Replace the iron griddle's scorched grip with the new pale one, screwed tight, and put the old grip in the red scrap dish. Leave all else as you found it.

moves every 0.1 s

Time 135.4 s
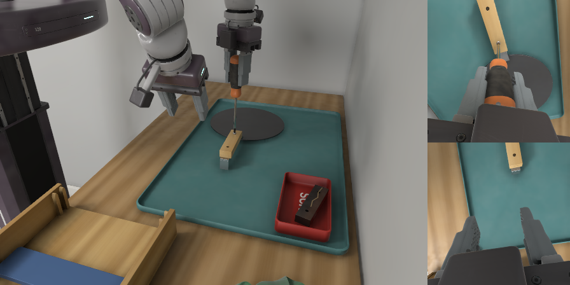C529 R489565393514588546595501470052e434467387 L514565439499600500437499577030e469463466

L499503501500554499500
L499503501500545500500
L499502501500533500500
L499499501500514500500
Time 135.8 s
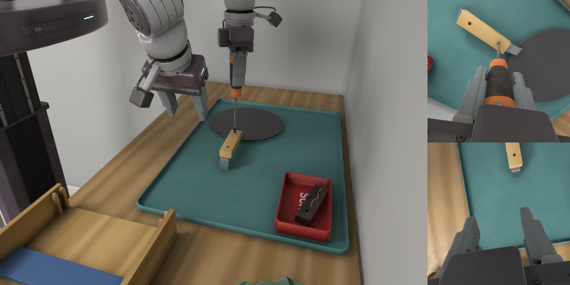C529 R489565393514588546595501470052e434467387 L514565439500600500490500599030e469463466

L499496501500497500500
L499492501500485500500
L498490501500476500500
L498490501500463500500
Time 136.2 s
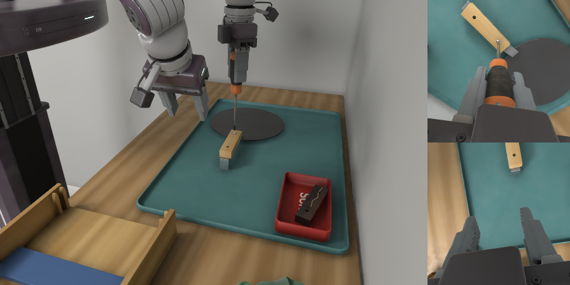C529 R489565393514588546595501470052e434467387 L514562439499600500462500592030e468461466

L498492501500451499500
L498495501500446500500
L498498500500445500500
L499499500500445500500
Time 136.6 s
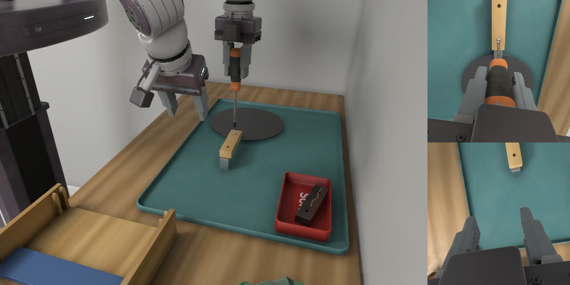C529 R489565393514588546595501470052e434467387 L513560439500600500406500535030e467460467

L498499500500445500500
L498499500500445500500
L498499500500445500500
L499499500499445500500
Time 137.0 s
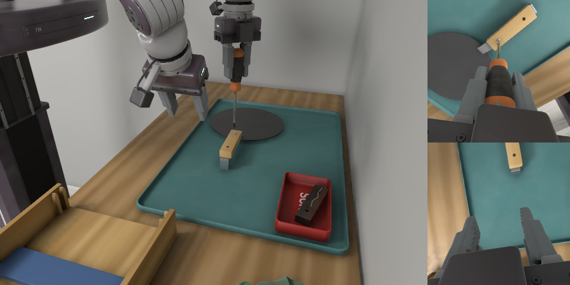C529 R489565393514588546595501470052e434467387 L513560439500600500407500462030e467460467

L499498500499445500500
L499498500500445500500
L499499500500445500500
L500499500500445500500
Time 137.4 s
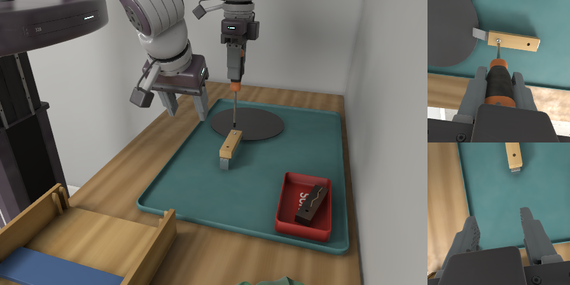C529 R489565393514588546595501470052e434467387 L513560438500600500477500403030e467460466

L500499500500444500500
L500499500500445500500
L499499501500445500500
L499499501500445500500
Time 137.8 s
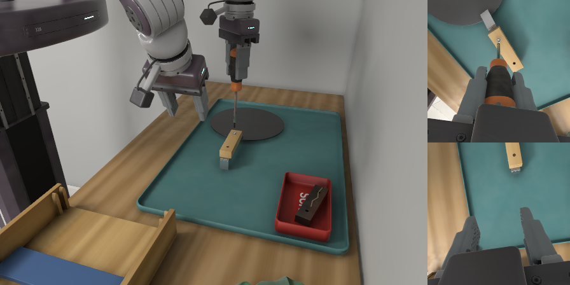C529 R489565393514588546595501470052e434467387 L514560438500600500558501418030e467460466

L500499501500445499500
L500499501500445499500
L499499501499446500500
L499499501499453500500
